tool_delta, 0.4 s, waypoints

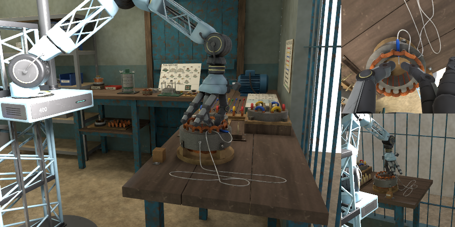R 155 264 1011, -5 100 -5, -77 -7 -64, 13, tips 0 -19 176, 30 125 157, 0 17 178, -30 124 157. Base. Camera 406, -1 22 98, 100 3 0

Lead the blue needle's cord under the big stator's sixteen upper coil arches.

R500500502500500500499t500501500i500501499m500500500r500501500 B500500500
